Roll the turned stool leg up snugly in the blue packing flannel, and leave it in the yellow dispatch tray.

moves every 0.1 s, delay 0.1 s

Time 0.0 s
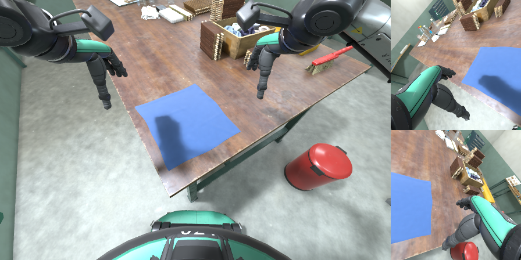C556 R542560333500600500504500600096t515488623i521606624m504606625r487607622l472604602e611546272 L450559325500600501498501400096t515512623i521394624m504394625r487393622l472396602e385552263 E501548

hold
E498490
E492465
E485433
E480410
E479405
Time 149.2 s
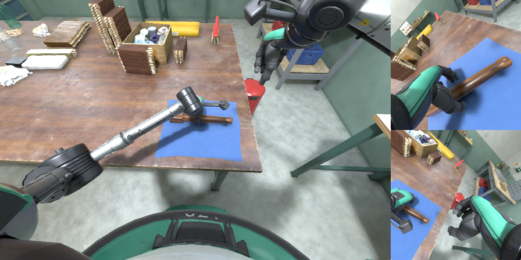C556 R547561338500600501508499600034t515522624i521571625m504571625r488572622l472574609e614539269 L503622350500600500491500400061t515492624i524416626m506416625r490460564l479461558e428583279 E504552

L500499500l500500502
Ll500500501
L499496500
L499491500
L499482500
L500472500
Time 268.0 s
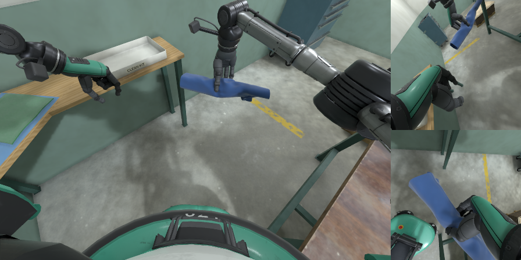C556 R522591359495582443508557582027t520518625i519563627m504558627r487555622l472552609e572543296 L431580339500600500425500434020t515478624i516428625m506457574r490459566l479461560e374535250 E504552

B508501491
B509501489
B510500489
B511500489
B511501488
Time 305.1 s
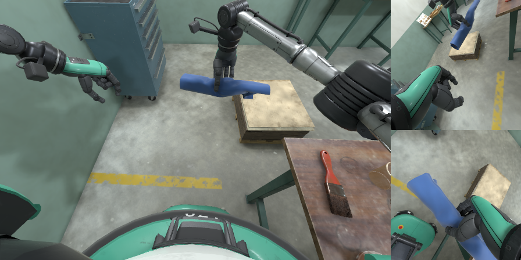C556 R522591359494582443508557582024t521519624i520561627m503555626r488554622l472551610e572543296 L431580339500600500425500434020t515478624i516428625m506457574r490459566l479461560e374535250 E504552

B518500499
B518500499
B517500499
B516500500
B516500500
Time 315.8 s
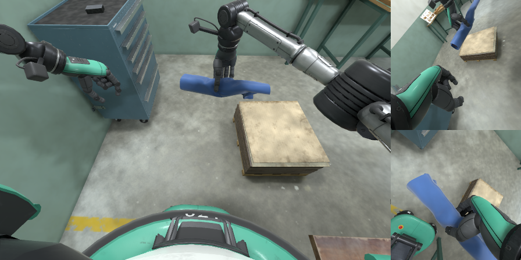C556 R522591359495582443508557582024t521519624i521561627m503555626r488554622l472552610e572543296 L431580339500600500425500434020t515478624i516428625m506457574r490459566l479461560e374535250 E504552

Rt496527494i499483494m501492497
Rt496526495
Rt496525495i500484495
Rt496525495m500493497
Rt496525495
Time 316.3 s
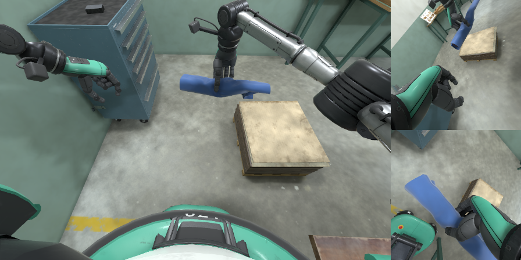C556 R522591359495582443508557582024t521518625i521560627m504554626r487554621l472551610e572543296 L431580339500600500425500434020t515478624i516428625m506457574r490459566l479461560e374535250 E504552

Rt496524495i499485495
hold
Ri499486495m501494497
hold
B501500500
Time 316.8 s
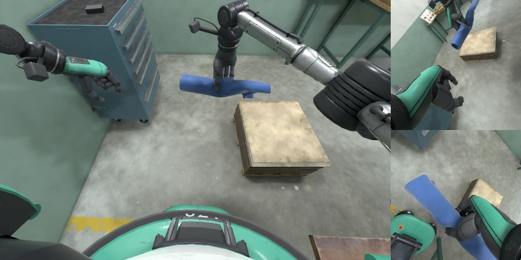C556 R522591359495582443508557582024t520518625i521560627m503554626r487554621l472551610e572543296 L431580339500600500425500434020t515478624i516428625m506457574r490459566l479461560e374535250 E504552

B503500500
B505500500
B506500500
B507500500
B508501500
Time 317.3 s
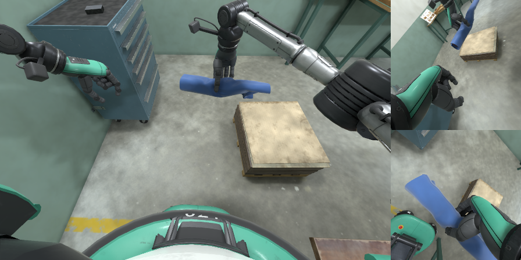C556 R522591359495582443508557582024t521518625i521560627m504554626r487554621l472551609e572543296 L431580339500600500425500434020t515478624i516428625m506457574r490459566l479461560e374535250 E504552

B509501500
B510500500
B510500500
B510500500
B510500500
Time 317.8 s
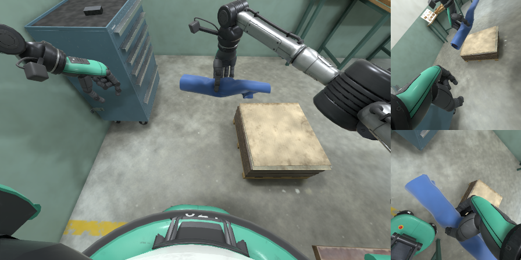C556 R522591359495582443508557582024t521518625i521560626m504554626r487554621l472551609e572543296 L431580339500600500425500434020t515478624i516428625m506457574r490459566l479461560e374535250 E504552

B510500500
B509501500
Rt496523495 B508501500
B507500500
B506500500
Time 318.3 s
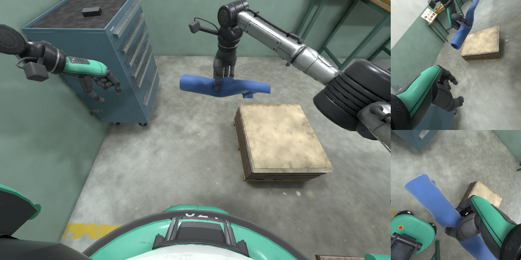C556 R522591359494582443508557582024t520518625i521560626m504554626r487554621l472551609e572543296 L431580339500600500425500434020t515478624i516428625m506457574r490459566l479461560e374535250 E504552

B505500500
B503500500
hold
B501500500
B502500500
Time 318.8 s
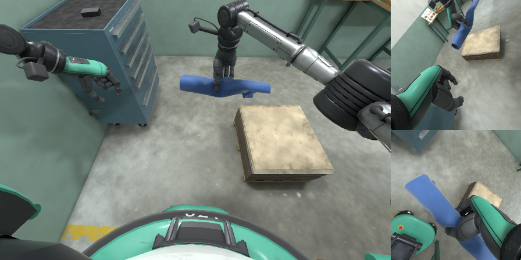C556 R522591359494582443508557582024t520518625i521560627m504554626r487554621l472551609e572543296 L431580339500600500425500434020t515478624i516428625m506457574r490459566l479461560e374535250 E504552

B504500500
B505500500
B506500500
B508501500
B509501500
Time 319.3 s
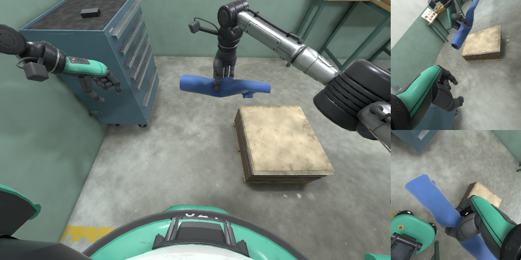C556 R522591359494582443508557582024t521518625i521560627m504554626r487554621l472551609e572543296 L431580339500600500425500434020t515478624i516428625m506457574r490459566l479461560e374535250 E504552

B509500500
B510500500
B511500500
B510500500
B510500500
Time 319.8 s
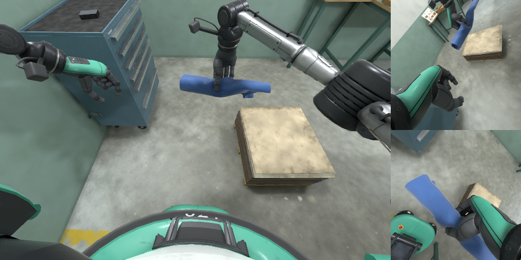C556 R522591359494582443508557582024t521518625i521560627m504554626r487554621l472551610e572543297 L431580339500600500425500434020t515478624i516428625m506457574r490459566l479461560e374535250 E504552

B510501500
B509501500
B507500500
B506500500
B505500500
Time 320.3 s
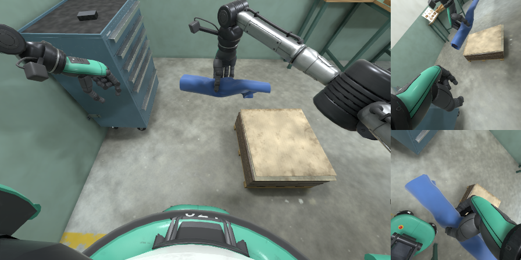C556 R523591359495582443508557582024t521518625i521560627m504554626r487554621l472551610e572543296 L431581339500600500425500434020t515478624i516428625m506457574r490459566l479461560e375535250 E504552

B504500500
hold
B501500500
B502500500
B503500500
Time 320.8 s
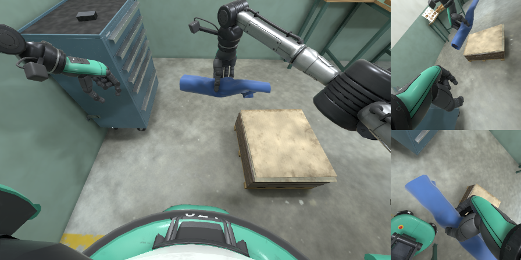C556 R522591359495582443508557582024t521518625i521560627m504554626r487554621l472551609e572543296 L431580339500600500425500434020t515478624i516428625m506457574r490459566l479461560e374535250 E504552

B504500500
B506500500
B507501500
B508501500
B509500500
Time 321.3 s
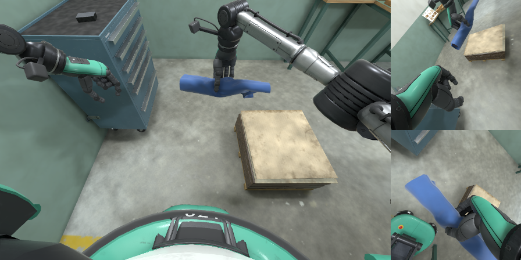C556 R522591359494582443508557582024t521518625i521560627m504554626r487554621l472551609e572543296 L431580339500600500425500434020t515478624i516428625m506457574r490459566l479461560e374535250 E504552

B510500500
B510500500
B510500500
B510500500
B510501500
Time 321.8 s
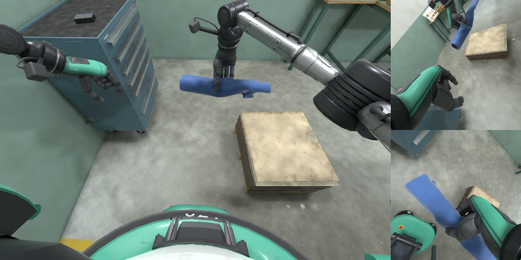C556 R522591359494582443508557582024t521518625i521560627m504554626r487554621l472551609e572543296 L431580339500600500425500434020t515478624i516428625m506457574r490459566l479461560e374535250 E504552

B509501500
B508500500
B507500500
B506500500
B505500500
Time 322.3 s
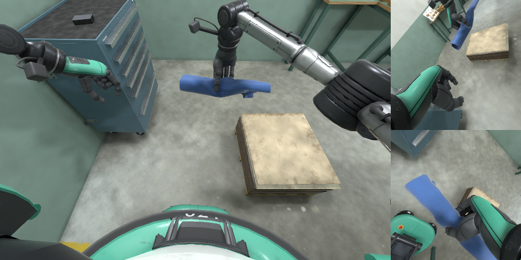C556 R522591359495582443508557582024t521518625i521560627m504554626r487554621l472551609e572543296 L431580339500600500425500434020t515478624i516428625m506457574r490459566l479461560e374535250 E504552

B503500500
hold
B501500500
B502500500
B504500500
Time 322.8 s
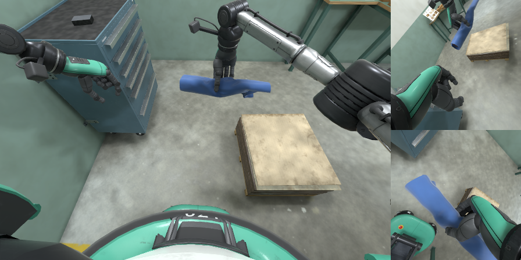C556 R522591359495582443508557582024t521518625i521560627m504554626r487553621l472551609e572543296 L431580339500600500425500434020t515478624i516428625m506457574r490459566l479461560e374535250 E504552

B505500500
B506500500
B508500500
B509501500
B509501500
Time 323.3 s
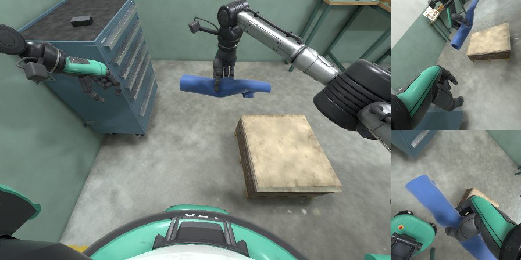C556 R522591359495582443508557582024t520518625i521560627m504554626r487553621l472551609e572543297 L431580339500600500425500434020t515478624i516428625m506457574r490459566l479461560e374535250 E504552

B510500500
B511500500
B510500500
B510500500
B510500500
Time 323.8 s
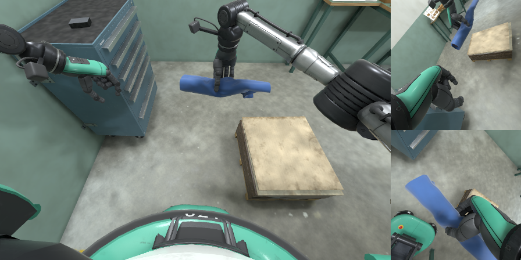C556 R522591359494582443508557582024t520518625i521560627m504554626r487553621l472551609e572543296 L431580339500600500425500434020t515478624i516428625m506457574r490459566l479461560e374535250 E504552

B509501500
B507501500
B506500500
B505500500
B504500500
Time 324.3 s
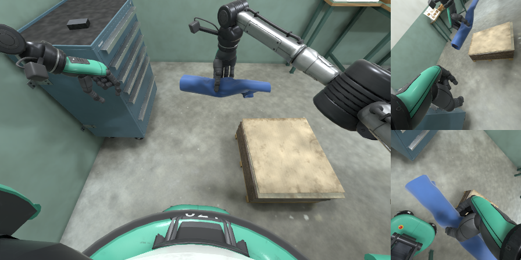C556 R523591359495582443508557582024t520518625i521560627m504554626r487553621l472551609e572543296 L431580339500600500425500434020t515478624i516428625m506457574r490459566l479461560e375535250 E504552

hold
B501500500
B502500500
B503500500
B504500500
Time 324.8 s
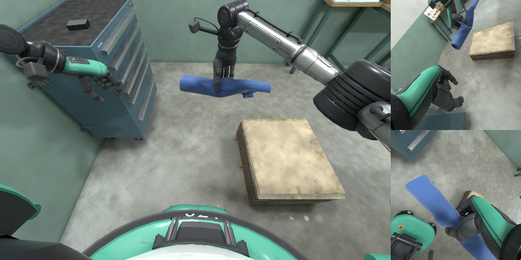C556 R522591359495582443508557582024t520518625i521560627m504554626r487554621l472551609e572543297 L431580339500600500425500434020t515478624i516428625m506457574r490459566l479461560e374535250 E504552

B506500500
B507500500
B508501500
B509501500
B510500500
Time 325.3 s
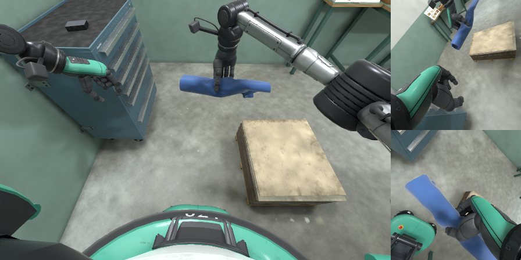C556 R522591359494582443508557582024t520518625i521560627m504554626r487553621l472551609e572543296 L431580339500600500425500434020t515478624i516428625m506457574r490459566l479461560e374535250 E504552

B510500500
B510500500
B510500500
B510500500
B509501500
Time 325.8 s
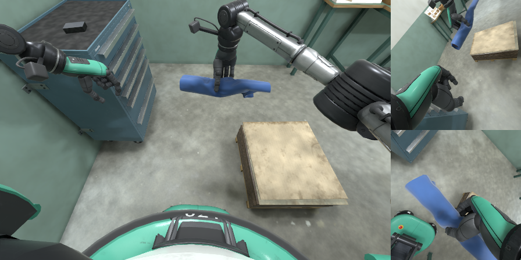C556 R522591359494582443508557582024t520518625i521560627m504554626r487553621l472551609e572543296 L431580339500600500425500434020t515478624i516428625m506457574r490459566l479461560e374535250 E504552

B508501500
B507500500
B506500500
B505500500
hold
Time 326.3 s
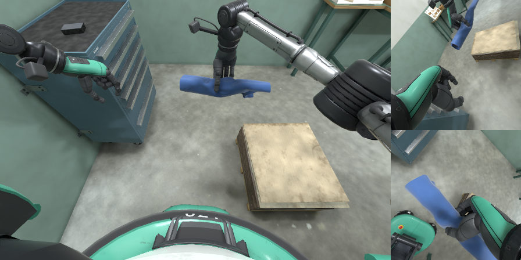C556 R522591359495582443508557582024t520518625i521560627m504554626r487553621l472551609e572543296 L431580339500600500425500434020t515478624i516428625m506457574r490459566l479461560e374535250 E504552

B501500500
B501500500
B502500500
B504500500
B505500500
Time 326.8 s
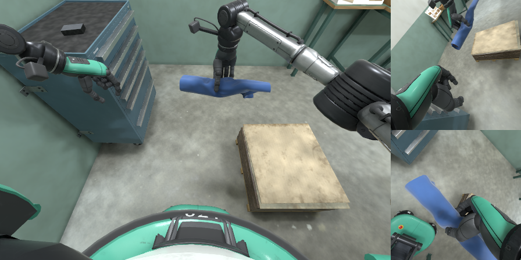C556 R522591359495582443508557582024t520518625i521560627m504554626r487553621l472551609e572543297 L431580339500600500425500434020t515478624i516428625m506457574r490459566l479461560e374535250 E504552

B506500500
B508501500
B509501500
B509500500
B510500500
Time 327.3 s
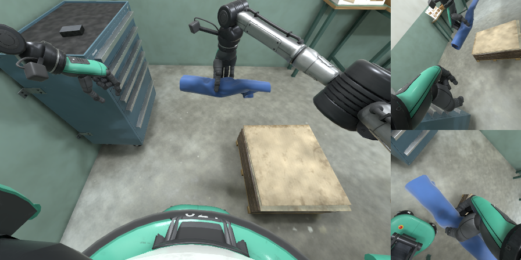C556 R522591359494582443508557582024t520518625i521560627m504554626r487553621l472551609e572543297 L431580339500600500425500434020t515478624i516428625m506457574r490459566l479461560e374535250 E504552

B511500500
B510500500
B510500501
B510501500
B509501500
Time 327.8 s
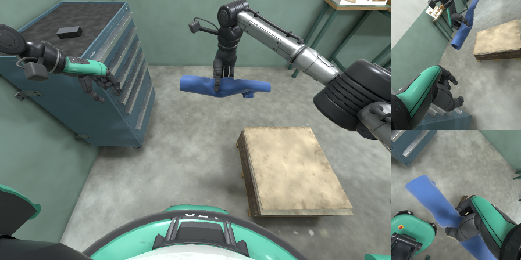C556 R522591359494582443508557582024t520518625i521560627m504554626r487553621l472551609e572543296 L431580339500600500425500434020t515478624i516428625m506457574r490459566l479461560e374535250 E504552

B507500500
B506500500
B505500500
B504500500
hold
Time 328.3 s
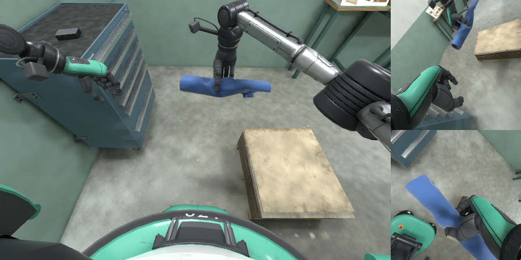C556 R522591359494582443508557582024t520518625i521560627m504554626r487553621l472551609e572543296 L431580339500600500425500434020t515478624i516428625m506457574r490459566l479461560e374535250 E504552

B501500500
B502500500
B503500500
B504500500
B506500500
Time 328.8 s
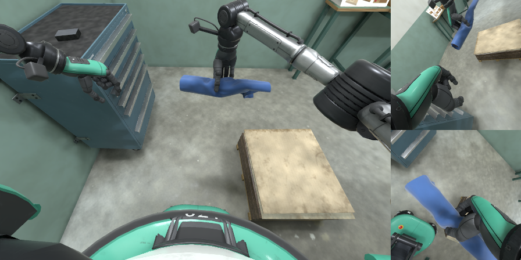C556 R522591359495582443508557582024t520518625i521560627m504554626r487553621l472551609e572543297 L431580339500600500425500434020t515478624i516428625m506457574r490459566l479461560e374535250 E504552

B507501500
B508501500
B509500500
B510500500
B510500500
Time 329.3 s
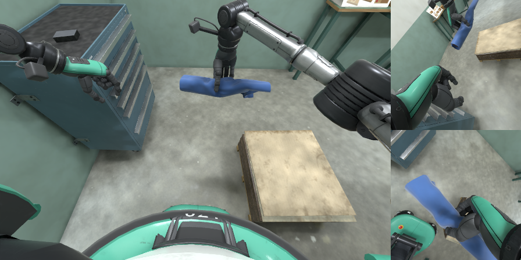C556 R523591359495582443508557582024t520518625i521560627m504554626r487553621l472551609e572543297 L431580339500600500425500434020t515478624i516428625m506457574r490459566l479461560e375535250 E504552

B510500500
B510500500
B510501500
B509501500
B508500500
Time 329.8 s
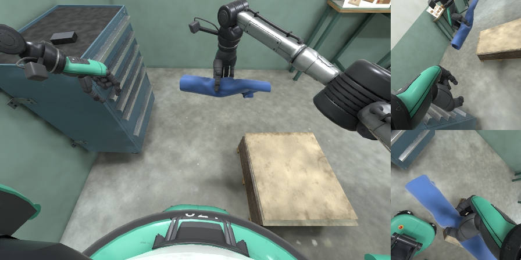C556 R522591359494582443508557582024t520518625i521560627m504554626r487553621l472551609e572543296 L431580339500600500425500434020t515478624i516428625m506457574r490459566l479461560e374535250 E504552

B507500500
B506500500
B505500500
B503500500
hold
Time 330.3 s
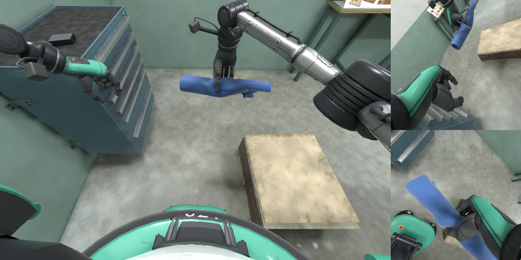C556 R522591359494582443508557582024t520518625i521560627m504554626r487553621l472551609e572543296 L431580339500600500425500434020t515478624i516428625m506457574r490459566l479461560e374535250 E504552

B501500500
B502500500
B504500500
B505500500
B507500500
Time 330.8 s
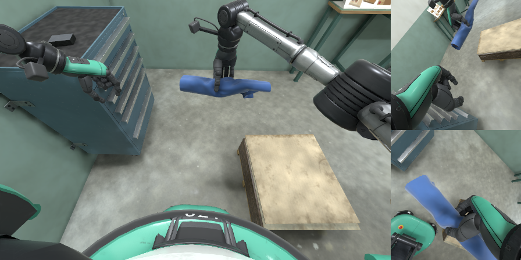C556 R522591359495582443508557582024t520518625i521560627m504554626r487553621l472551609e572543297 L431580339500600500425500434020t515478624i516428625m506457574r490459566l479461560e374535251 E504552

B508501500
B508501500
B509500500
B510500500
B510500500
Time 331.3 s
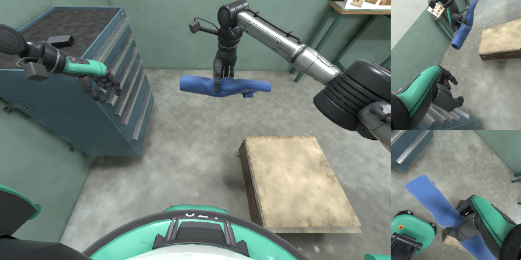C556 R523591359495582443508557582024t520518625i521560627m504553626r487553621l472551609e572543297 L431580339500600500425500434020t515478624i516428625m506457574r490459566l479461560e375535250 E504552

B510500500
B510500500
B510501500
B509501500
B508500500
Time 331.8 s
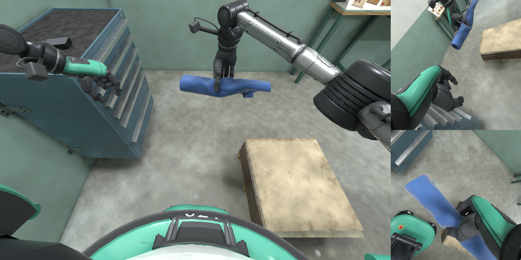C556 R522591359494582443508557582024t520518625i521560627m504553626r487553621l472551609e572543296 L431580339500600500425500434020t515478624i516428625m506457574r490459566l479461560e374535250 E504552

B507500500
B505500500
B503500500
B502500500
hold
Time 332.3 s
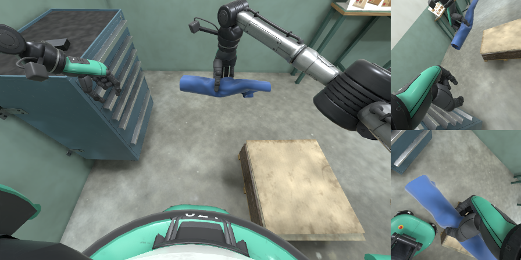C556 R522591359494582443508557582024t520518625i521560627m504553626r487553621l472551609e572543296 L431580339500600500425500434020t515478624i516428625m506457574r490459566l479461560e374535250 E504552

hold
B501500500
hold
B502500500
B502500500
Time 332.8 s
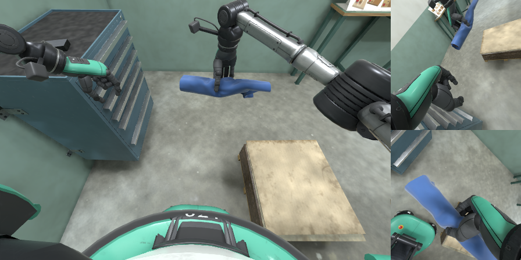C556 R522591359494582443508557582024t520518625i521560627m504553626r487553621l472551609e572543296 L431580339500600500425500434020t515478624i516428625m506457574r490459566l479461560e374535250 E504552

B503500500
B503500500
B503500500
B504500500
B505500500
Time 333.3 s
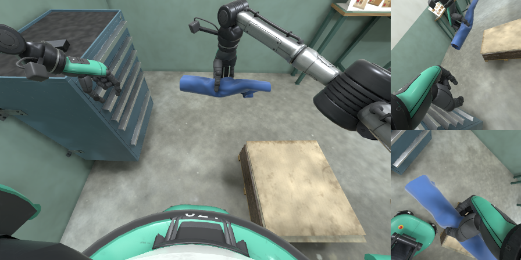C556 R522591359495582443508557582024t520518625i521560627m504553626r487553621l472551609e572543296 L431580339500600500425500434020t515478624i516428625m506457574r490459566l479461560e374535250 E504552

B505500500
B505501500
B506501500
B506500500
B506500500
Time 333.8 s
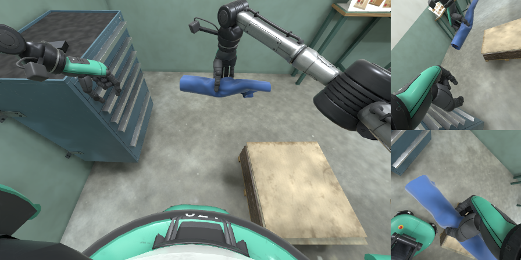C556 R522591359494582443508557582024t520518625i521561627m504554626r487553621l472551609e572543296 L431580339500600500425500434020t515478624i516428625m506457574r490459566l479461560e374535250 E504552

B507500500
B508500500
B508500500
B508501500
B508500500
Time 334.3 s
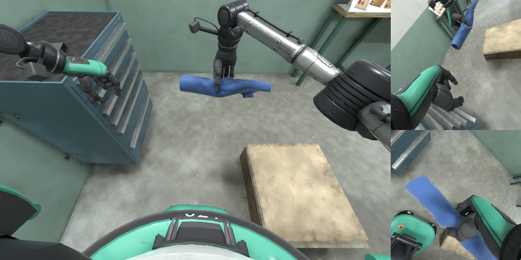C556 R522591359494582443508557582024t520518625i521561627m504554626r487553621l472551609e572543296 L431580339500600500425500434020t515478624i516428625m506457574r490459566l479461560e374535250 E504552

B509500500
B509500501
B510501500
B510500500
B511500500
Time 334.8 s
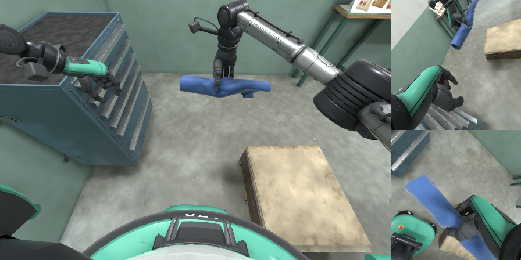C556 R522591359494582443508557582024t520518625i521561627m504554626r487553621l472551609e572543296 L431580339500600500425500434020t515478624i516428625m506457574r490459566l479461560e374535250 E504552

B511500500
B511501500
B511501500
B512500500
B513500500
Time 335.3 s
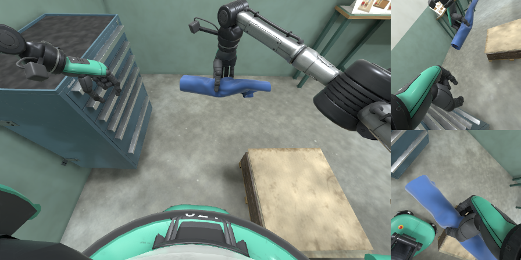C556 R522591359494582443508557582024t520518625i521561627m504554626r487553621l472551609e572543296 L431580339500600500425500434020t515478624i516428625m506457574r490459566l479461560e374535250 E504552

B513501500
B513501500
B513500500
B513500500
B514500500
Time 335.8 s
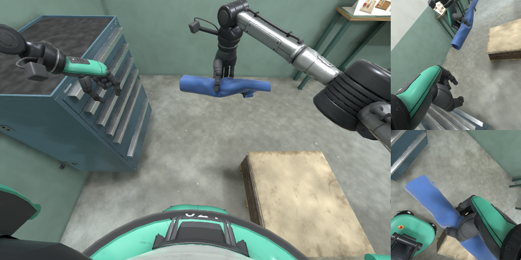C556 R522591359495582443508557582024t520518625i521561627m504554626r487553621l472551609e572543296 L431580339500600500425500434020t515478624i516428625m506457574r490459566l479461560e374535250 E504552

B514500500
B515501500
B515501500
B515500500
B515500500
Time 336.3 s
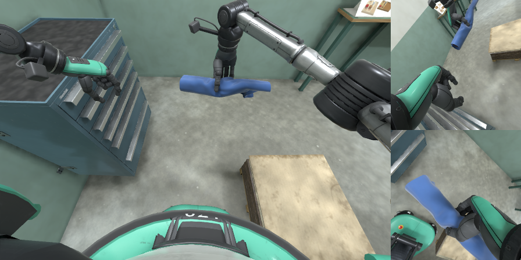C556 R522591359494582443508557582024t520518625i521561627m504554626r487553621l472551609e572543296 L431580339500600500425500434020t515478624i516428625m506457574r490459566l479461560e374535250 E504552

B515501500
B516501500
B516500500
B516500500
B516501500
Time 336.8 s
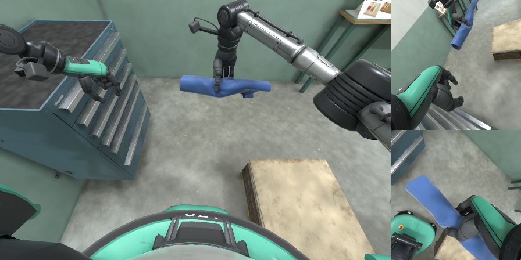C556 R522591359495582443508557582024t520518625i521561627m504554626r487553621l472551609e572543296 L431580339500600500425500434020t515478624i516428625m506457574r490459566l479461560e375535250 E504552

B517501500
B517500500
B517500500
B517501500
B517501500
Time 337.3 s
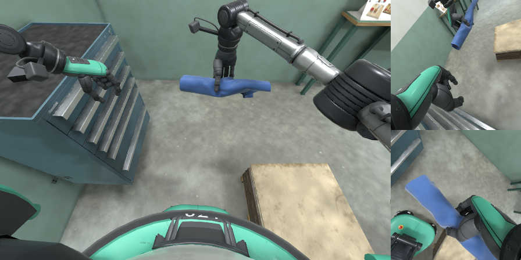C556 R522591359495582443508557582024t520518625i521561627m504553626r487553621l472551609e572543296 L431580339500600500425500434020t515478624i516428625m506457574r490459566l479461560e374535250 E504552

B517501500
B517500500
B518500500
B518501500
B518501500
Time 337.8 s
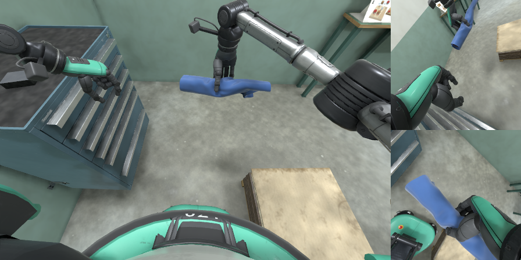C556 R522591359495582443508557582024t520518625i521561627m504554626r487553621l472551609e572543297 L431580339500600500425500434020t515478624i516428625m506457574r490459566l479461560e374535250 E504552

B518500500
B518500500
B518501500
B518501500
B518501500
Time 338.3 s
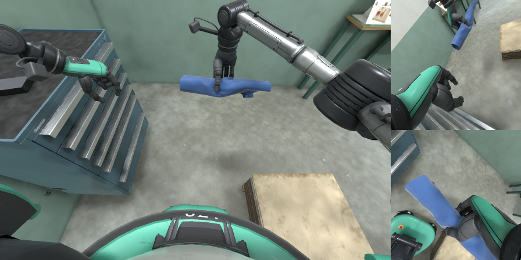C556 R522591359494582443508557582024t520518625i521561627m504554626r487553621l472551609e572543296 L431580339500600500425500434020t515478624i516428625m506457574r490459566l479461560e374535250 E504552

B518501500
B518500500
B518500500
B518501500
B518501500
